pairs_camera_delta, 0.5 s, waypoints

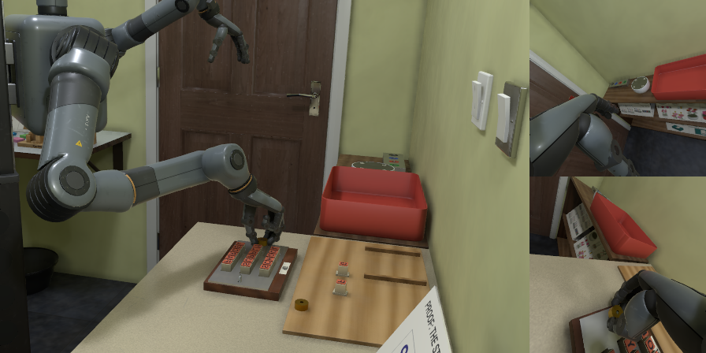R -7 143 1261, -4 97 26, 88 -9 47, 18, tips 17 29 123, 25 63 124, 6 63 125, -13 41 57. L -109 -356 1649, -5 96 26, -83 10 -54, 96, tips 17 13 122, 29 -106 123, 6 -107 125, -18 -107 121. Camera 506, 5 -96 -26

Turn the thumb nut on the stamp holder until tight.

R: position x=+1 y=-1 z=+1 rotation rx=-1.0 ry=+13.8 rz=+3.3 grip=+2 thumb thumb_x=+0 thumb_y=-1 thumb_z=+0 index index_x=+0 index_y=+1 index_z=+0 middle middle_x=+0 middle_y=+1 middle_z=+0 ring ring_x=+0 ring_y=+0 ring_z=+1 | L: position x=+0 y=+0 z=+0
